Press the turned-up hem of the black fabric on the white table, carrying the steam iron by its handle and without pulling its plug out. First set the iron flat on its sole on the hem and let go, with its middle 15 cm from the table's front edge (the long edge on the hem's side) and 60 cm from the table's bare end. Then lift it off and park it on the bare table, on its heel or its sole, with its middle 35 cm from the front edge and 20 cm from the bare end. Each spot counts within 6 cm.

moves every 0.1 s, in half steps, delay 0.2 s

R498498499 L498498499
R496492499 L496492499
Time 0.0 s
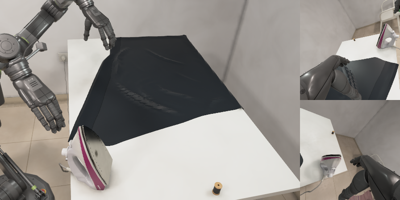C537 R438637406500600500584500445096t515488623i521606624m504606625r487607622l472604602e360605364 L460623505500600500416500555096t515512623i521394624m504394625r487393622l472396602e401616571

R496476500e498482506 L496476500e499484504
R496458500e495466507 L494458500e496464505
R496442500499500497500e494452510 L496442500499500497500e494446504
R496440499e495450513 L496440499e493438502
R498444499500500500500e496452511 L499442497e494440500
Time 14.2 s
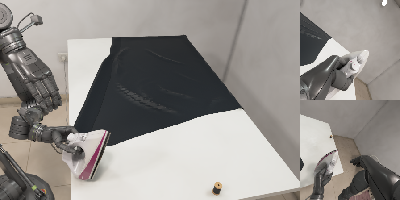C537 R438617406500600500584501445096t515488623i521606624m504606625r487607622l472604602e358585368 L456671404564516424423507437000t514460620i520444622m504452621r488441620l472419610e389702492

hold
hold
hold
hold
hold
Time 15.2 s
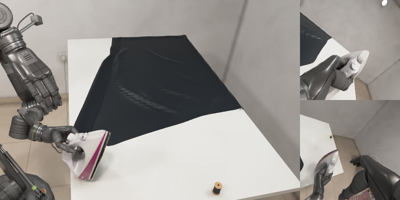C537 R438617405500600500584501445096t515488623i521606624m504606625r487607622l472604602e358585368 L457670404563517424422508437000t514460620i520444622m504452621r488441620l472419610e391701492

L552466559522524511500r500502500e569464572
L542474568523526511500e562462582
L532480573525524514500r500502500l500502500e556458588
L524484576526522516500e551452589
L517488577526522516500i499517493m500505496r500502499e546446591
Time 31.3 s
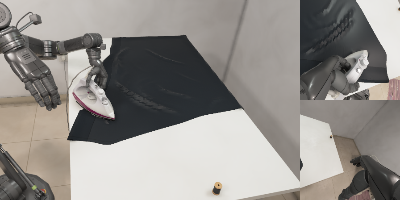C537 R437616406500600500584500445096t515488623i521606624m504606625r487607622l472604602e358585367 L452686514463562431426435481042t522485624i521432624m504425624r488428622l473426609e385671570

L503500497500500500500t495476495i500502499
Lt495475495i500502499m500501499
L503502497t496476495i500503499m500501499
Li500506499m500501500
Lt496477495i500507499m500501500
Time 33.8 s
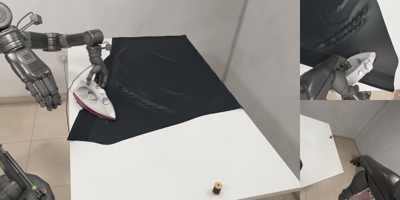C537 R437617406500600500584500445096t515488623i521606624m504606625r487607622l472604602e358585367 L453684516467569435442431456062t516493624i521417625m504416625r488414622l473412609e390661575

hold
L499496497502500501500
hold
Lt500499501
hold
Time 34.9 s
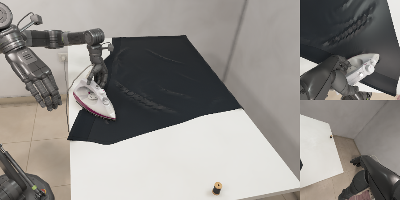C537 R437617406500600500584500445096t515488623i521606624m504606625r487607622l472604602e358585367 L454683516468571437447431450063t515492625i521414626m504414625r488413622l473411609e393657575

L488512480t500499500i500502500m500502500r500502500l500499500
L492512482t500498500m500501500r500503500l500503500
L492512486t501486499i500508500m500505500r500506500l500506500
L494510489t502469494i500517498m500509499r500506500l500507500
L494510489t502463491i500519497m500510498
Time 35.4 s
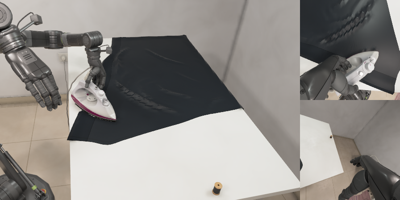C537 R437617406500600500584500445096t515488623i521606624m504606625r487607622l472604602e358585367 L451685512467570436447431451059t515490625i521416626m504416625r488415622l473412610e393658575

L495512490t503460487i500516496m500509498
L499514491t502470491i500505499m500503499
L500516494t501473493i500506499m500507500r500504500l500504500
L500518494t500475493r500510500l500509500
L498520493t500472492i500507499m500506500
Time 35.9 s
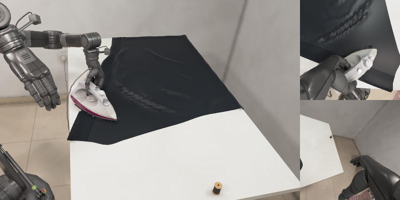C537 R437616406500600500584500445096t515488623i521606624m504606625r487607622l472604602e358585367 L450685510467569436447430452032t517478623i521434623m504428623r488421622l473419610e393658575

Lt501468489i499508498
L498518493t503455480i499515495m500506498
Lt503454479i499515495
L500512496t504451476i500519493m500509497r500504500l500504500
L501506496l500505500
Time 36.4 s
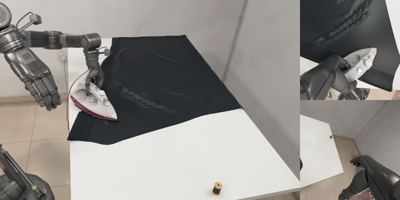C537 R437616406500600500584500445096t515488623i521606624m504606625r487607622l472604602e358585367 L450686510467569435447430453026t518477623i520438623m504435623r488431622l473428610e393658575

L501494496m500504499
L501482496
L501470498l500503499
L501462498t502456477i499523492m501504498
L499462497t501458479i499526491m501506498
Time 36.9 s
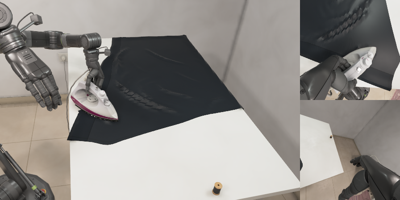C537 R438617406500600500584500445096t515488623i521606624m504606625r487607622l472604602e358585367 L450685509466568435448429452021t519473623i521435623m504440622r488435622l473431610e393658575

L498464499
L499474502
hold
hold
hold
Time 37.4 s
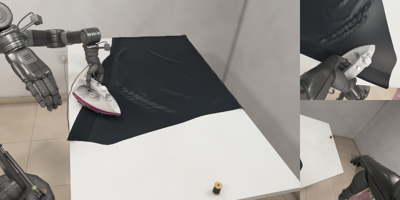C537 R438617406500600500584500445096t515488623i521606624m504606625r487607622l472604602e358585367 L450679509467570436448430451019t520471623i524433623m505440623r488435622l474430609e396656575

Lt501459479m500506497l498504500
hold
L497492497
hold
hold
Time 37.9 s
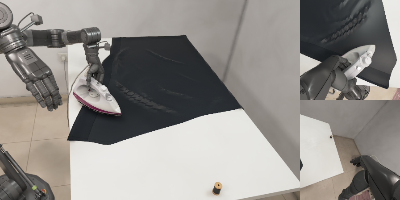C537 R438617406500600500584500445096t515488623i521606624m504606625r487607622l472604602e358585367 L450679509467570436448430451019t520471623i524433623m505440622r488435622l474430609e396655575

Li496527490m500507496
hold
hold
hold
hold
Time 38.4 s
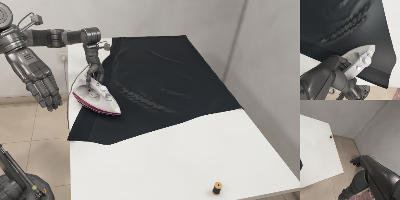C537 R438617406500600500584500445096t515488623i521606624m504606625r487607622l472604602e358585367 L450679509467570436448430451019t520471623i524434623m504440622r488435622l474430609e396655575

hold
hold
hold
hold
hold
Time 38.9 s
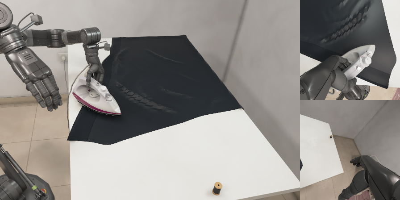C537 R438617406500600500584500445096t515488623i521606624m504606625r487607622l472604602e358585367 L450679509467570436448430451019t520471623i524434623m504440622r488435622l474430609e396655575

L497490501495488496500
L496486500489474496500e472516506
L496482500484464496500e461518511
L497480497482462497500t500460479m501508495l499504500e466518506
L501478492482464497500
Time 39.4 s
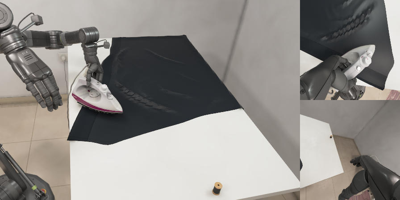C537 R438617406500600500584501445096t515488623i521606624m504606625r487607622l472604602e358585367 L450678509475566429453428449019t520471623i524434623m504440622r488435622l474430609e393658575

L506478485483464500500
L511480477483462500500
L518482466483462500500
L526482450484464502500
L538480435488466504500e549486491
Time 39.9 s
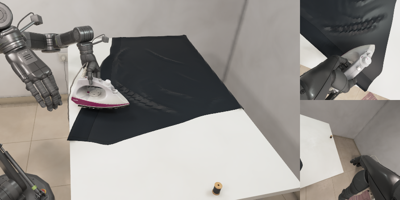C537 R438617406500600500584500445096t515488623i521606624m504606625r487607622l472604602e358585367 L453674505501554416469420448019t520470623i524434623m505440622r488435622l474430609e388663575

L549482423492470505500
L554484416494474504500
L548486426499482504500
L539488438499490504500
L531490454501494503500e554414487
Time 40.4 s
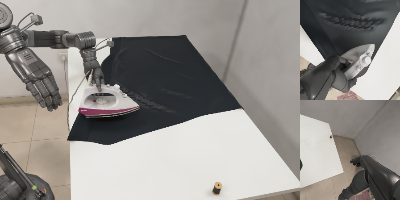C537 R438617406500600500584500445096t515488623i521606624m504606625r487607622l472604602e358585367 L465672487521547414486415450018t520470623i524434623m505440622r488435622l474430609e401655572

L525490469501494503500e541466477
L521488474
L523490468502498501500
L534490451504498501500e549576425
L546490432505498504500l500503500
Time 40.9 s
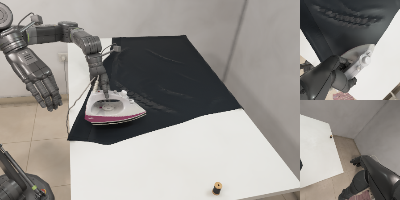C537 R438617406500600500584500445096t515488623i521606624m504606625r487607622l472604602e358585367 L473671477524548416491415449018t520470623i524435623m505440621r488435622l474430609e414642568

L556488417507500505500
L560488412509500504500
L563486411509500504500
L562488413509502504500
L561490414509502504500
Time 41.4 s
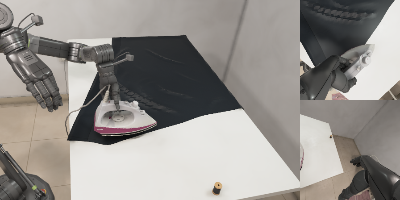C537 R438617405499600500584501445096t515488623i521606624m504606625r487607622l472604602e358585367 L486672460523554419495417444018t520470623i524435623m505439621r488435622l474430609e429657543

L561494414510504502500
L563496415510504502500
L562502417508504501500
L561508421506502500500
L554514427506502500500
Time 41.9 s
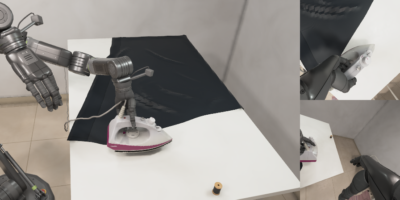C537 R438617406500600500584500445096t515488623i521606624m504606625r487607622l472604602e358585367 L503673438517561422496422438018t520470623i524435623m505439621r488435622l474430609e440653513

L545520440
L535524454
L522526472t501461480i496526490m500509495l500503500
L510520485
L501516496
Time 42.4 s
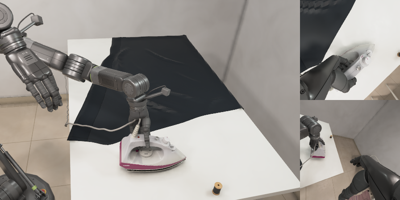C537 R438617405500600500584501445096t515488623i521606624m504606625r487607622l472604602e358585367 L515681423515563424495424435018t520470623i524435623m505440621r488435622l474430609e441643488

L498512499
hold
hold
L496500500
hold
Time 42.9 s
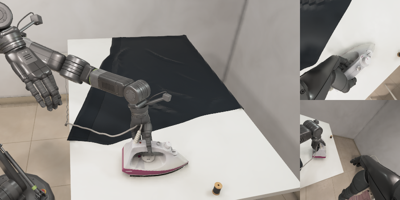C537 R437617406500600500584500445096t515488623i521606624m504606625r487607622l472604602e358585367 L517685421516562424495423436017t520470623i524436622m506440621r488435622l475430609e440642484

hold
L496500500
hold
hold
hold
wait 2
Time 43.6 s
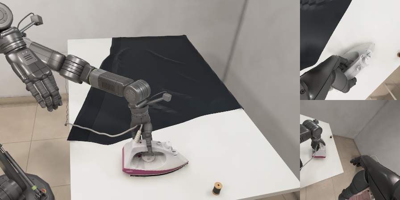C537 R438617406500600500584501445096t515488623i521606624m504606625r487607622l472604602e358585367 L517685421517562424495423436017t520470623i524436622m506440621r488435622l474430609e440642483

hold
hold
hold
hold
hold
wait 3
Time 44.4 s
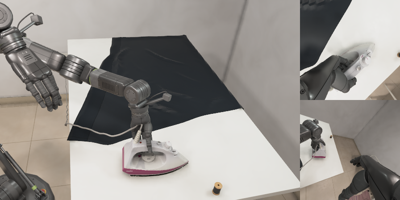C537 R438617406500600500584500445096t515488623i521606624m504606625r487607622l472604602e358585367 L517685422517562424495423436017t520470623i524436622m506440621r488435622l474430609e440642483

hold
hold
hold
hold
Lt502461481m499510495l501503500
hold
hold
hold
L494500500
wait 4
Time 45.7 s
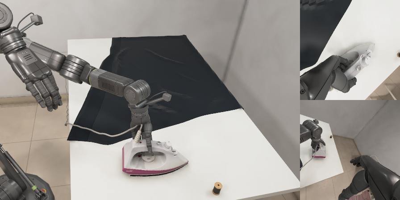C537 R438617406500600500584500445096t515488623i521606624m504606625r487607622l472604602e358585367 L517685421517562424495423436017t520470623i524437622m504440621r488435622l475430609e440643484

hold
hold
Ll500502500
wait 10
L496492500501500498500
hold
hold
hold
hold
L495492502501500498500
hold
